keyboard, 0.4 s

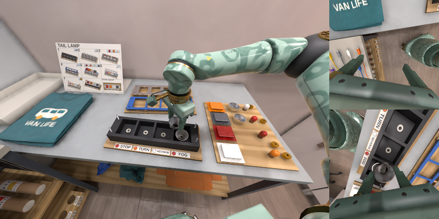R 44 338 265, 1 100 0, -54 0 84, 55. L -504 249 100, -1 100 0, 89 1 -45, 110. Base. Head -14 46. Camera 1243, 0 72 70, 100 0 0

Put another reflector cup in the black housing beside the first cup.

R> a42 f20 s1 x3
